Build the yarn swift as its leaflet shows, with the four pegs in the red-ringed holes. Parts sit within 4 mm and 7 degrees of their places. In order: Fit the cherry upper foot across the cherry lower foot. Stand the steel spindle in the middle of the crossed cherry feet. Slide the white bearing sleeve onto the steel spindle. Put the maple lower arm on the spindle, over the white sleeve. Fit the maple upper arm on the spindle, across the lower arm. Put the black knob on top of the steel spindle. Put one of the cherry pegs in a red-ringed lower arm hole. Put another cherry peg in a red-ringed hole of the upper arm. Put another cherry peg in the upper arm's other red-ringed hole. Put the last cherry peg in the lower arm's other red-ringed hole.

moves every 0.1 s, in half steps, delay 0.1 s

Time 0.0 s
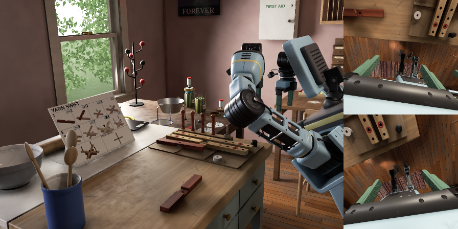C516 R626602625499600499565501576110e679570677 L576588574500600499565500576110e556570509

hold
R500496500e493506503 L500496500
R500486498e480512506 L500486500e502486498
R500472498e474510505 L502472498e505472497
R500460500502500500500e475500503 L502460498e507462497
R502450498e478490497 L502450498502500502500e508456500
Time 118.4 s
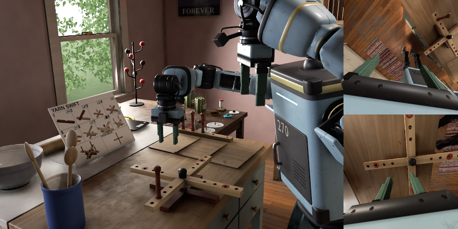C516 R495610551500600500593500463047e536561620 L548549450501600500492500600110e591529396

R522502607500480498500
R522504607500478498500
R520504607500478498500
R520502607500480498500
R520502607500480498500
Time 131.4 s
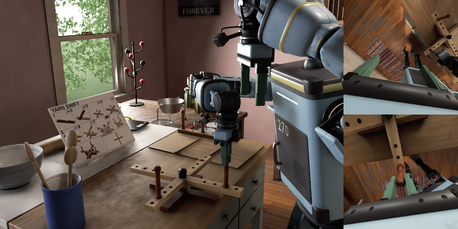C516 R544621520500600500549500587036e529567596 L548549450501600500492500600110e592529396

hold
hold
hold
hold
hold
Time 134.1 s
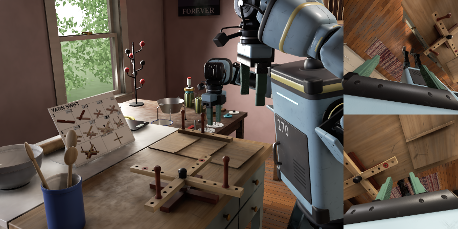C516 R541607597500600499569500572047e579568663 L548549450501600500492500600110e592529396

R496508607502516500500
R496510605500516500500
R496508605500514500500
R496508605502514500500
R496508605502514500500
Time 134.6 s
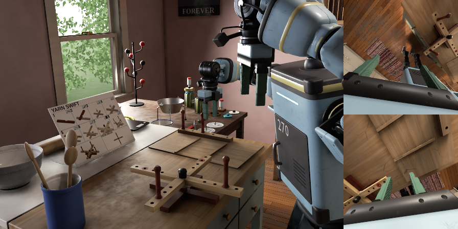C516 R540609623500600499578500563047e599570668 L548549450501600500492500600110e592529396

R496510605502514500500e552508505
R496508607502516500500
R496508605500516500500
R496508605500514500500
R494510605502510500500
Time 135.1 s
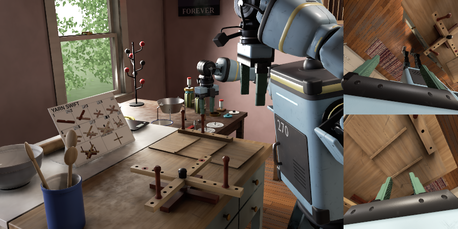C516 R539612655500600499586500550047e614571669 L548549450500600500492500600110e591529396

R494512607502508500500
R496512607502508500500e502504500
R496514605502506500500e494506501
R495516601502504500500
R495522593
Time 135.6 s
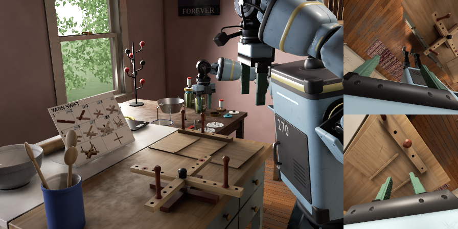C516 R538615683500600500589500545047e614572669 L548549450501600500492500600110e592528396

R495524581
R495524562
R496524546
R497520526
R499516512500500500500
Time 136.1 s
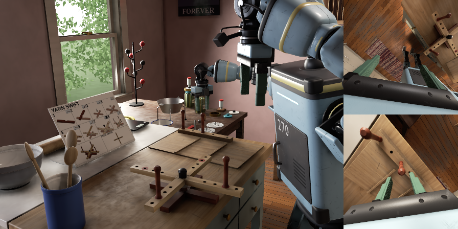C516 R538621699500600500589500545047e609572669 L548549450501600500492500600110e592528396

R499510504
hold
hold
hold
hold
R500510500
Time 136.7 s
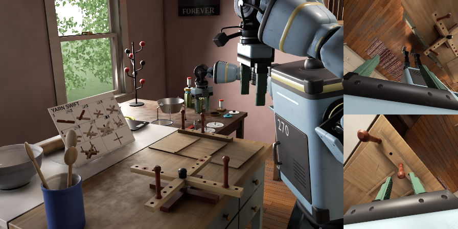C516 R538623699500600500589500545047e609572669 L548549450501600500492500600110e592528396

R502522500
R502534500
R500538500
R500530500
R500518500
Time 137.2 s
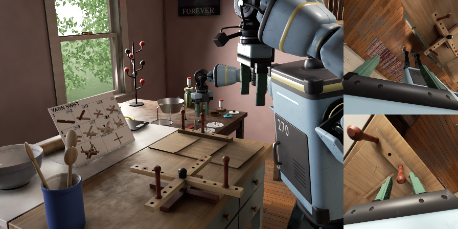C516 R538630699500600500589500545047e609572669 L548549450501600500492500600110e592528396

hold
R500502500
R500500500500500500460
R500500500500500500460
R500500500500500500460
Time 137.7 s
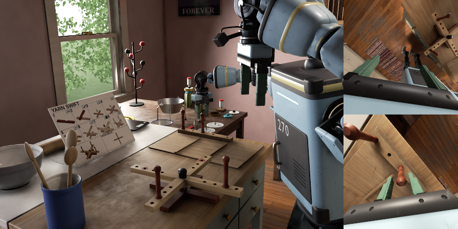C516 R538631699500600500589500545034e609572669 L548549450501600500492500600110e592528396

hold
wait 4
R500492500500500500509
R500480500
R500468500500500500509
R499462496500500500509
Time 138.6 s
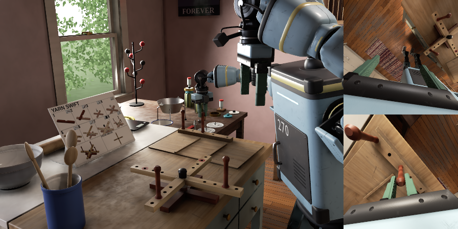C516 R538629699500600500589500545023e609572669 L548549450501600500492500600110e592528396

R488462477500500500509
R475464454500500500509
R464470429500498500509
R455474413500496500500
R451480404500492500509
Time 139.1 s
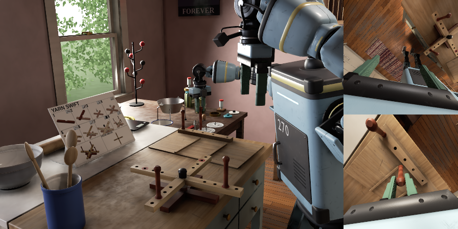C516 R532619688500600500589500546023e606571669 L548549450501600500492500600110e592528396

R451482402500490500500
R451486402498488500500
R451486402498484500500
R451488402498482500500
R451488402500482500500
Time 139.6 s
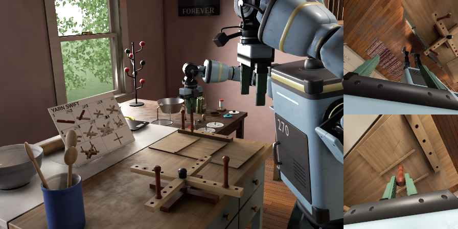C516 R520615664500600500584500554024e597571668 L548549450501600500492500600110e592528396

R451488402500482500500e436494482
R451488402500482500500e433490478
R451486402500482502500e430490473
R451488402498482502500
R451490402498482500500
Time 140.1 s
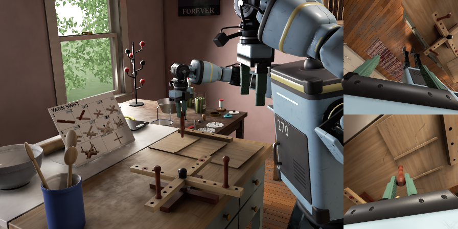C516 R506611635500600500573500569024e575570661 L548549450500600500492500600110e591529396

R449488401500482500500
R449488401500482500500
R451488402500482500500
R451488402500482500500
R451488402500482502500
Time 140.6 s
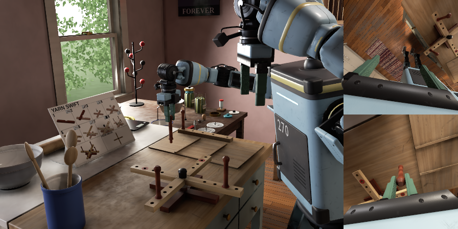C516 R494609611501600500561500579024e559568650 L548549450501600500492500600110e591529396

R451490402500484502500e437484430
R449492401500486502500
R449492401500490500500
R451498404500494500500
R455500411500496502500
